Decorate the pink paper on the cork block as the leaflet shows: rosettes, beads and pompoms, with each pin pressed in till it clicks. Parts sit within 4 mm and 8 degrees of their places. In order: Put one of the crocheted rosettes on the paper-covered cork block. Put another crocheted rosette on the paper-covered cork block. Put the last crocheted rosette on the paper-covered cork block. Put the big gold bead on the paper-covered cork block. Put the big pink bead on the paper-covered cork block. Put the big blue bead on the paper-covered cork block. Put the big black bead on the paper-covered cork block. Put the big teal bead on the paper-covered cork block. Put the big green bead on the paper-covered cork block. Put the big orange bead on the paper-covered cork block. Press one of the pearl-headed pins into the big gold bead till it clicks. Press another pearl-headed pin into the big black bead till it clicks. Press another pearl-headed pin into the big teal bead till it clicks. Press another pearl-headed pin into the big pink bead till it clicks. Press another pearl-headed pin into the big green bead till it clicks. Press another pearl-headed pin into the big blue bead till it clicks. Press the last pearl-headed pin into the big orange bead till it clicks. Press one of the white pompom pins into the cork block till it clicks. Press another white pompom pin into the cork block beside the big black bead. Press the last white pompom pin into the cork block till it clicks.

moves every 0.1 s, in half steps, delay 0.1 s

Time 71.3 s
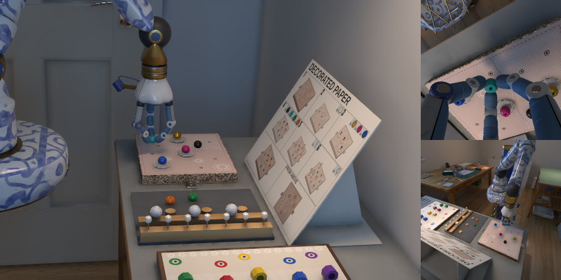C523 R479659637500600500573500568015t500484646i515507647m488507646e421539626

R501518497t500506497m507496496
R502526499
R500528500
R500522500
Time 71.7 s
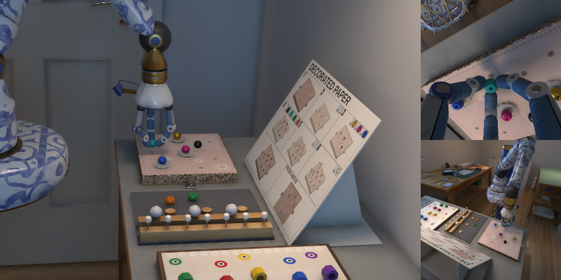C523 R479662637500600500573500568015t500484646i515507647m488507646e423541627

R501516497t500504498i494497497m505496497
R500508500t500501499i498499499m502499499
R498504501t500499500i501500500m499500500
Rt500499500i501501500m499501500
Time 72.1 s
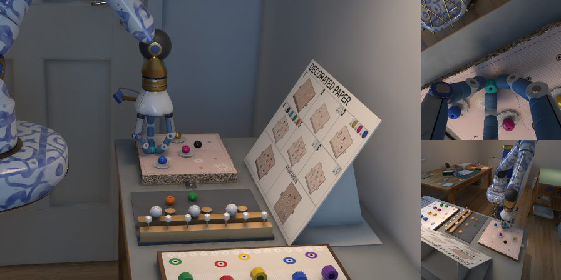C523 R479666637500600500573500568016t500484646i515508647m487507646e425543628

Rt500498500i502501500m498501500
Rt500498500i502501500m498501500
Rt500498500i502501500m498501500
Rm497502500
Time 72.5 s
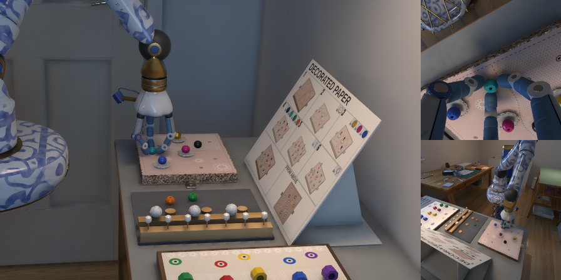C523 R479666637500600500573500568020t500482646i517509647m485508646e425543628

Rt500499500i501501500
Rt500499500
Ri500501500
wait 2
R500486500t500498500i501501500m499501500
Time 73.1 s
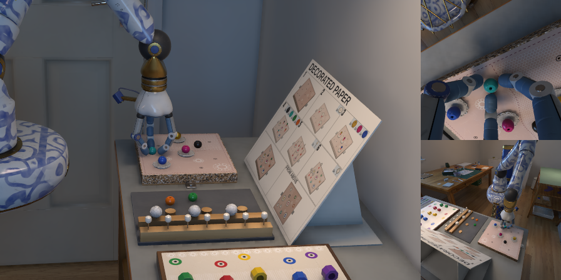C523 R479666637500600500573500568025t500480646i518510647m482510646e425543628

R501474497
R502468492
R510468481m499500500
R523474454e506488481
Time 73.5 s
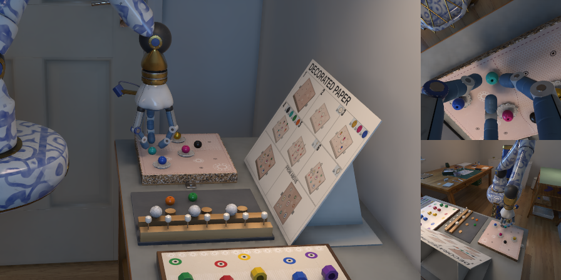C523 R480661636500600500573500568027t500478646i519511647m482511646e424540626

R533484430
R542492414
R545498406
R547500402
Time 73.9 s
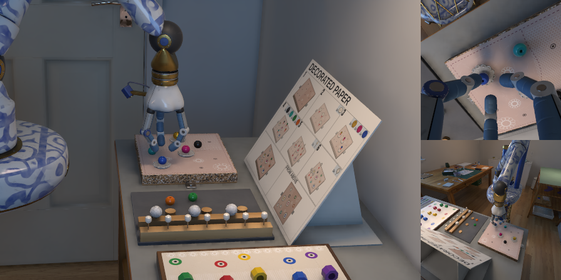C523 R487658621500600500573500568028t500478646i519511647m481511646e428538620

R547502402
R546504405e547510470
R546506407e547514470
R542510414e547518470
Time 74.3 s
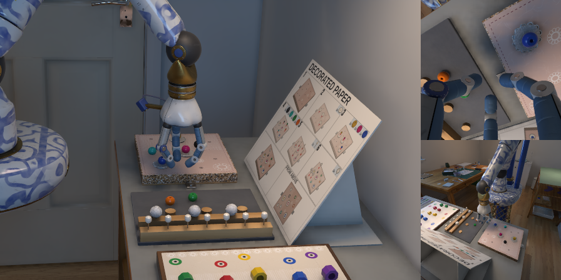C523 R497659600500600500573500568028t500478646i519511647m481511646e438539612

R536516424
R524520447499498498500
R513520473
R504514491
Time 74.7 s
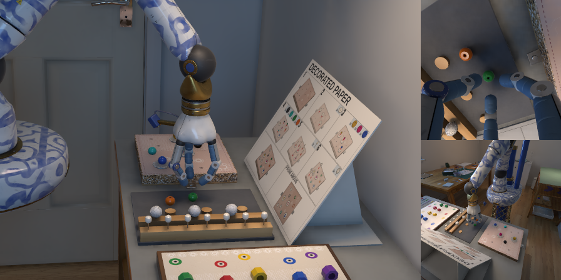C523 R504662586500600500573500569028t500478646i519511647m481511646e448542606

hold
hold
hold
R502506499
R502516499
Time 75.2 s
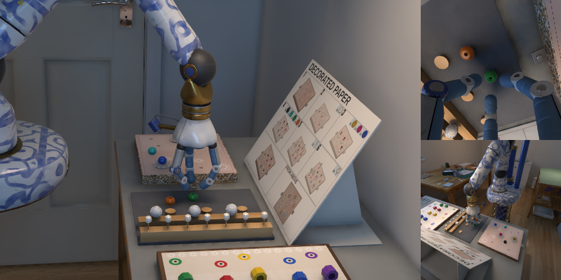C523 R504664586501600500573500569028t500478646i519511647m481511646e449543606

R500526500
R500530500
R500524500
R500518500
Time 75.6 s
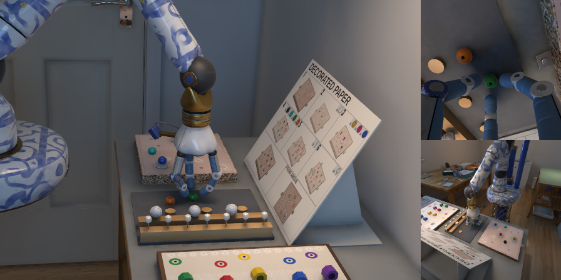C523 R504668586501600500573500569028t500478646i519511647m481511646e452546606

hold
R500504500
hold
Rt500504500i495497500m504498500
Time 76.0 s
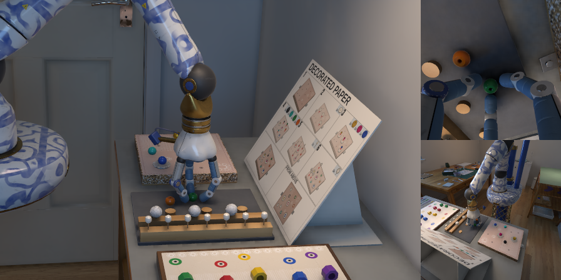C523 R504671586501600500573500569028t500478646i519511647m481511646e453547606

hold
Rt500504500m504498500
Rt500504500i495497499m504498500
Rt500504500i495497499m504498500
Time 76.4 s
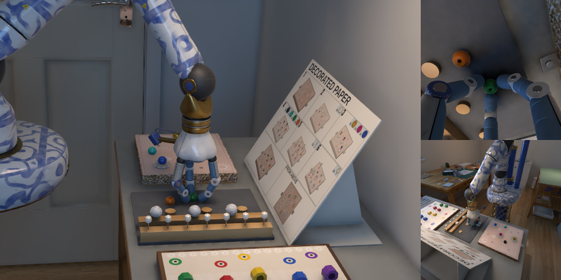C523 R504671586501600500573500569020t500482646i515508647m484509646e453547606

Rt500500501i499500500m502499500
Rt500502499i496498498m504498498
Rt500506497i492495495m508495495
Ri491495495
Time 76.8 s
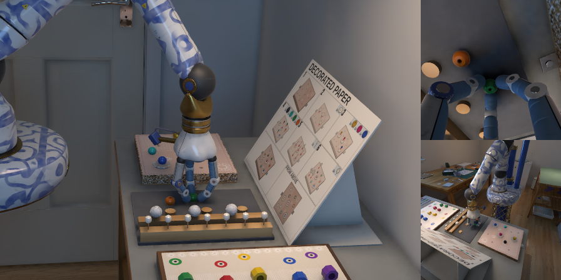C523 R504671586501600500573500569017t500483647i514508647m486508647e453547606

Rt500506497
Ri493496496
hold
R500492500
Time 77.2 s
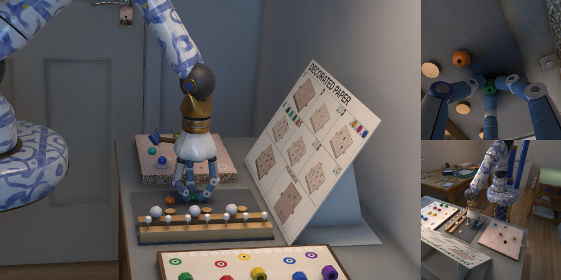C523 R504671586501600500573500569015t500483646i513507646m486508646e453547606

R500482500
R503466510
R506452528
R513450554e470490532
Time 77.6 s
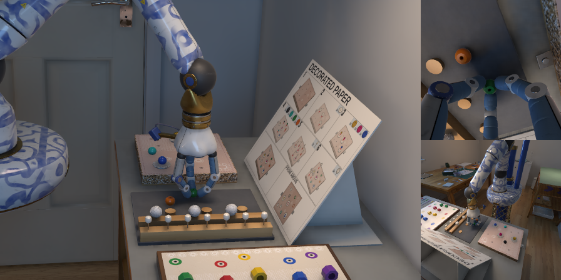C523 R505667586501600500573499569015t500483646i513507646m486508646e451545606

R521462577
R527478592
R527490597
R526496599
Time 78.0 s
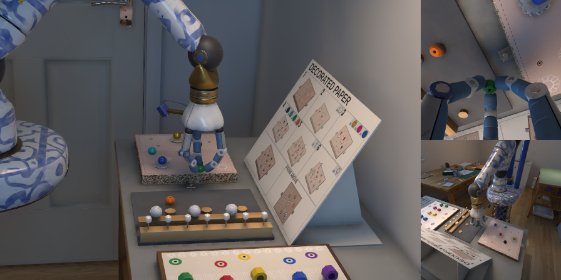C523 R509659601501600500573500569015t500483646i513507646m486508646e446545613

R526500599
R528500594e501536540
R524500587
R519500569
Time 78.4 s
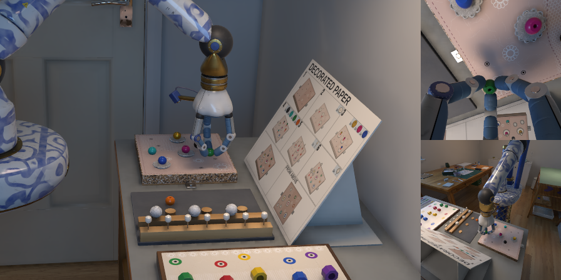C523 R514659622500600500573500569015t500483646i513507646m486508646e445551622

R513502545
R507502526
hold
Ri494495497
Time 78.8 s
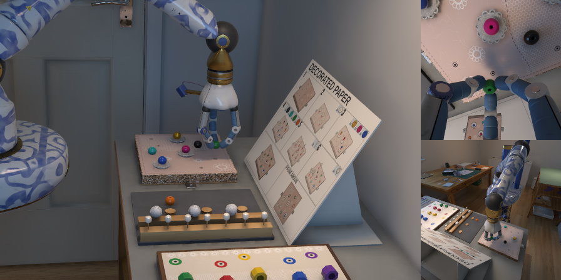C523 R517659633500600500573500569015t500483646i513507646m486508646e446556626

hold
R500500500
R500504500
R501512502
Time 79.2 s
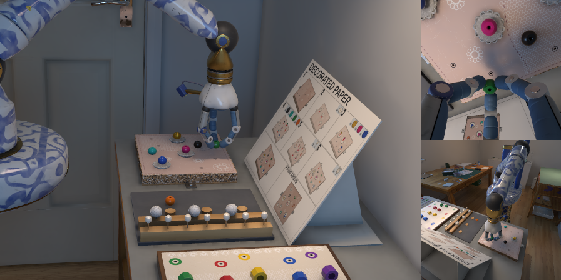C523 R517659634501600500572500569015t500483646i513507646m486508646e446556626

R501522502
R501528502
R502528499
R501522497
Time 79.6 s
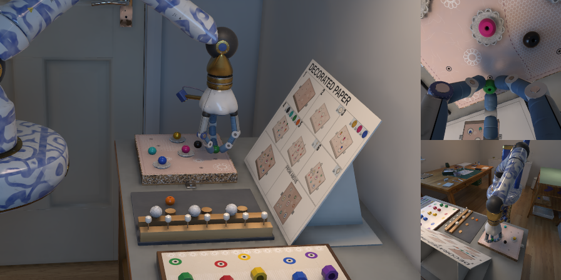C523 R517663634500600500572500569015t500483646i513507646m486508646e447558626

R499514498t500503499i497498499m503498499
Rt500501500i499500500m501500500
Rt500499500i501500500m499500500
Rt500498500i501501500m499501500
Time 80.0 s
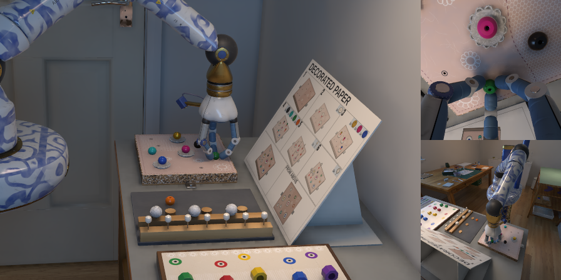C523 R517667634501600500573500569016t500483647i514507647m486508646e448560627

Rt500497499i502501499m498501499
Rt500498500
Ri502501500
Ri503502500m498501500
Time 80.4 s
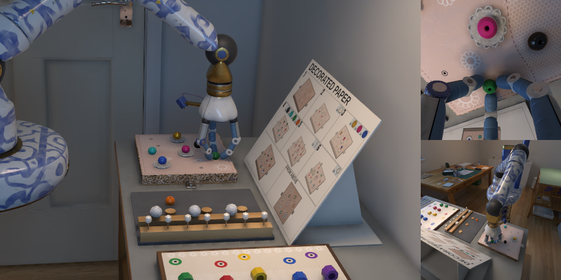C523 R517667634501600500573500569021t500480646i515508646m484509646e448560627

Rm498501501
hold
hold
R500488500t500498500i501501500m499501500
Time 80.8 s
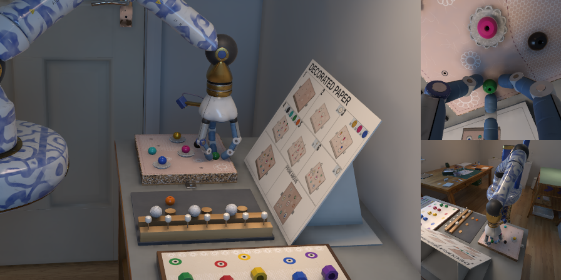C523 R517667634501600500573500569024t500480647i518510646m482510646e448560627

R499476498m499501500
R491466484
R483466464e483468489
R470474436
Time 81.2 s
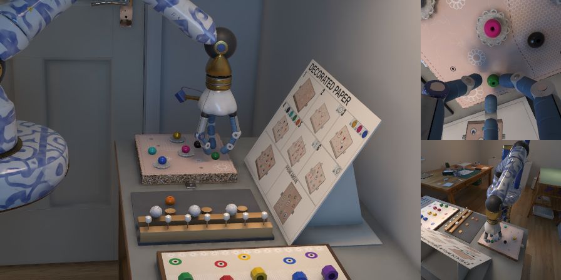C523 R516661632501600500572499569027t500478647i519511646m481511646e447557625

R462486416
R455494408
R454498406
R454500406
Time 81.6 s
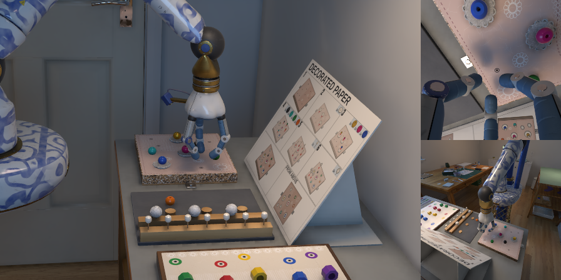C523 R508659614501600501573499569027t500478647i519511646m481511646e443547619

R455500404e495470462
R456500406e496474463
R455502408
R459508415
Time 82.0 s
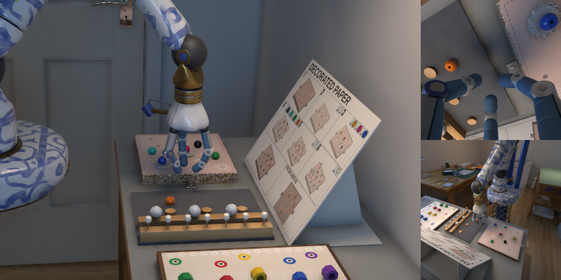C523 R499659594501600500573499569027t500478647i519511646m481511646e442540610

R465514426
R478520451
R489522476
R496514493
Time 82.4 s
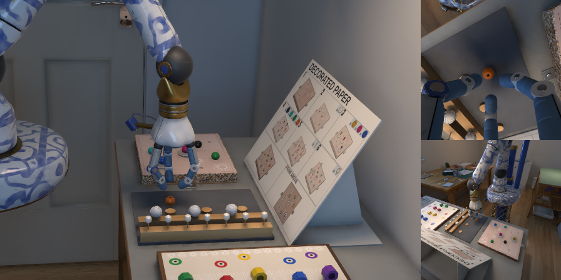C523 R493662581501600500573499569027t500478647i519511646m481511646e443537602

hold
R500500500
hold
hold
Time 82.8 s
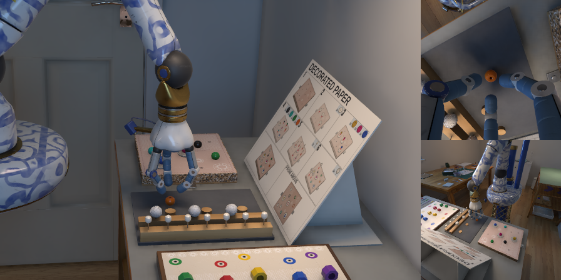C523 R492663580501600500573500569027t500478647i519511646m481511646e445537602

hold
R500506500
R500516500
R500526500
R500530500500498500500
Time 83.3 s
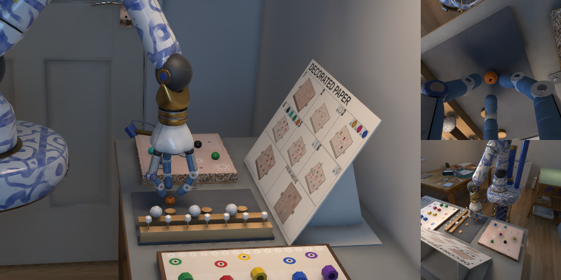C523 R492666580501600500573500569027t500478647i519511646m481511646e446538602

R502526499
R500518500
R500510500
hold
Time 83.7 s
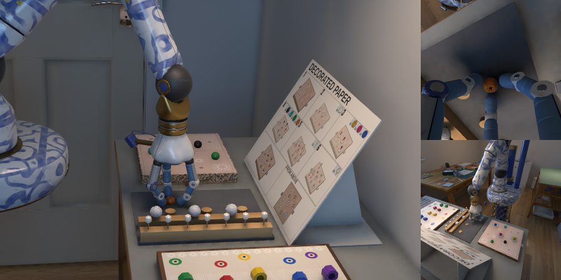C523 R492671580501600500572500569027t500478647i519511646m481511646e449541601

hold
Rt500503500i499499500m502499500
Rt500505500i497498500m504497500
Rt500505500
Rt500505500i497498500m504497500
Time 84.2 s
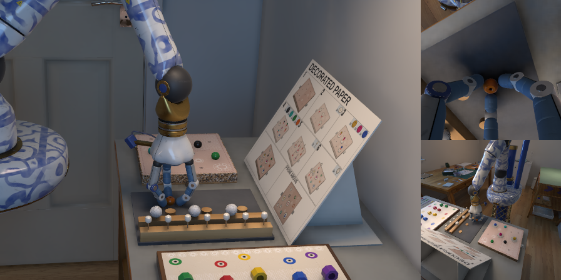C523 R492671580501600500572500569022t500481647i517510646m483510647e450541601

Rt500505500i496498500m504498500
Rt500505500m504498500
Rt500501499i499500499m502499499
Rt500504497i495497497m506496496
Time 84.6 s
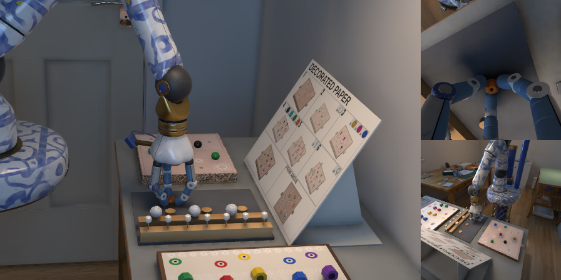C523 R492671580501600500572500569017t500485647i515509647m486508647e450541601

Rt500506496i492495495m509495494
Ri492495496m508495495
Rm507496497
hold
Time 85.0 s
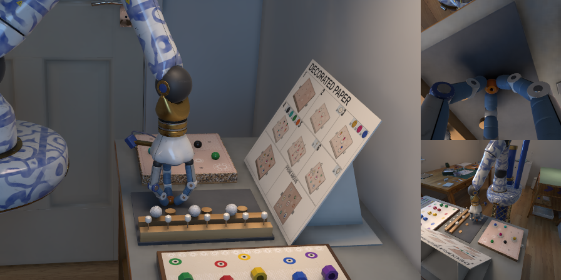C523 R492671580501600500572500569015t500485646i515508646m487508646e450541601

R500498500
R500486500e490496507
R502472504
R508456523
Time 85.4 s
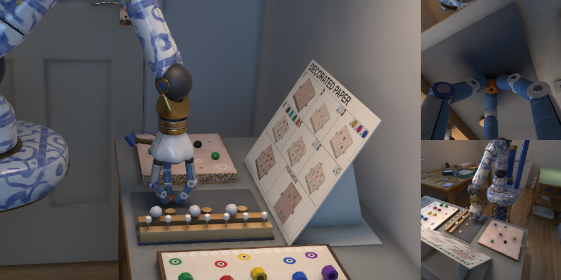C523 R493669580501600500572500569015t500485646i515508646m487508646e449541602

R517446545
R532456572
R538472588
R542488600e494526553
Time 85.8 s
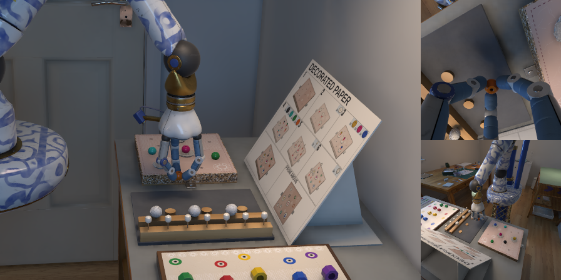C523 R497660592501600500572500569015t500485646i515508646m487508646e442538606

R542496600e501532552
R539500595e504534546
R536500585
R526502561
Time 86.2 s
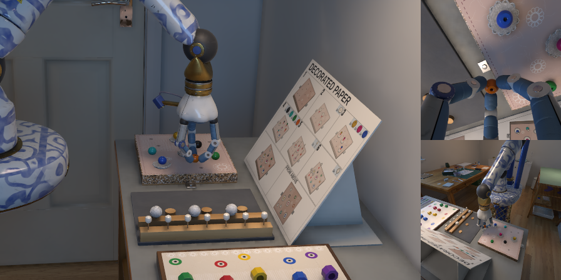C523 R506659612500600499572500569015t500485646i515508646m487508646e442544617

R516502539
R509500516
R503500505
hold
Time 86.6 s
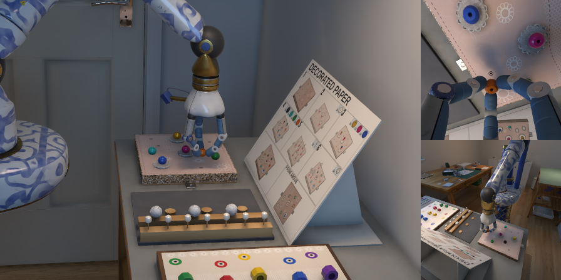C523 R509659620500600500572500569015t500485646i515508646m487508646e442548621

hold
R499508498
R500518496
R501526497
R500528500
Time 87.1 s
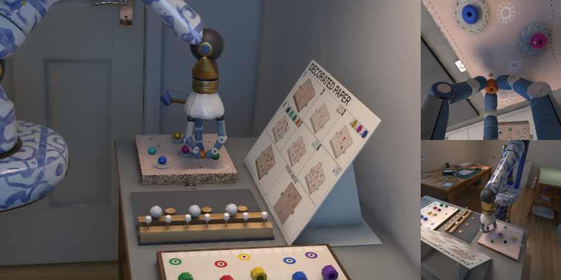C523 R509661619501600500572500569015t500485646i515508646m487508646e443549621

R500524500
R499518498t500504499i495497498m506496497
Rt500501499i498499499m502499499
R500502500t500499500i501500500m499500500
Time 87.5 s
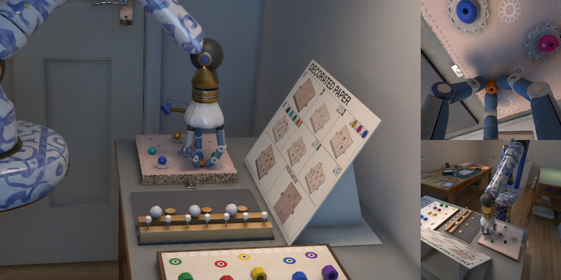C523 R509666619500600500572500569015t500485646i515508646m487508646e445551621

Rt500499500i501501500m499501500
Rt500498500i502501500m498501500
Rt500498500i502501500m498501500
Rm498501500
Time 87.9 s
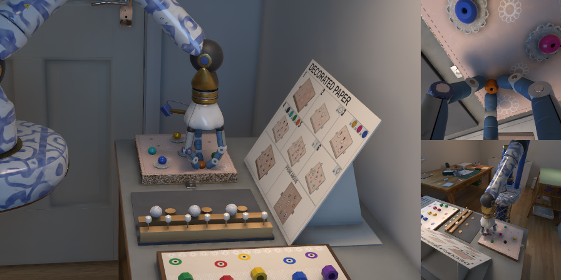C523 R509666619501600500572500569019t500483646i516509646m485509647e446551621

Rt500498500m498501500
Rt500498500m498501500
Rt500498500
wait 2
R500488500t500502500i498499500m502499500
R499474498t500503499i497499499m504498498
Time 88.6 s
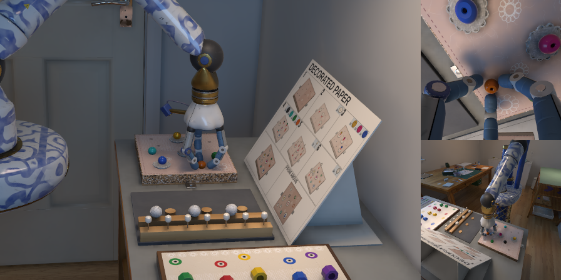C523 R509666619501600500572500569025t500480646i518510646m482510647e446551621

R495458491t500502500i499500500m502499500
R492450477t500502499i498499499m503498499e478472489
R483462452501502502500t500504498i494497497m506497497
R475482427t500499501i500500501m499501501
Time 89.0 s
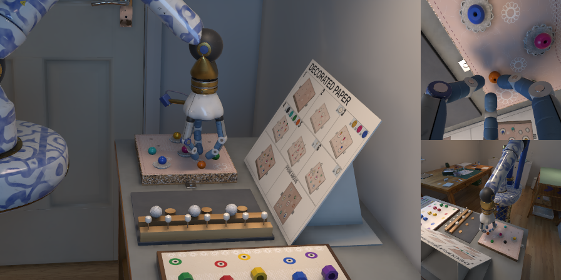C523 R508659617501600500572499569020t500482646i516509646m485509646e442547620

R470494410498504501500
R466498403498504501500m496502502
R465500401
R467500400500502500500e504478457
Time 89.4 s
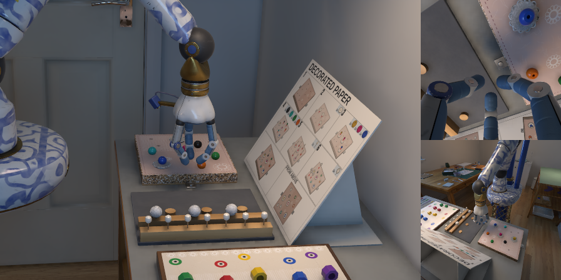C523 R502656599500600500574500568020t500482647i515509646m485509646e441540611

R468500402500504500500e503482460
R465500401
R465500401498504501500
R468500402
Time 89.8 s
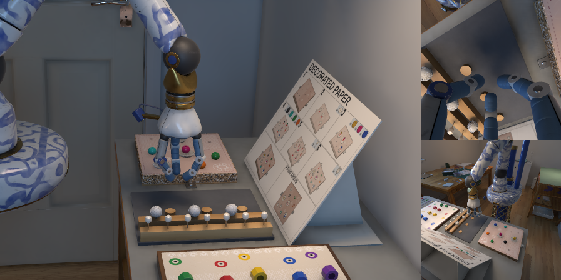C523 R495656578501600501575499566020t500481647i515509647m484509646e442536601

R468500402498502501500
R468500402498502501500
R469500408498504501500e511498458
R472500418e511500465
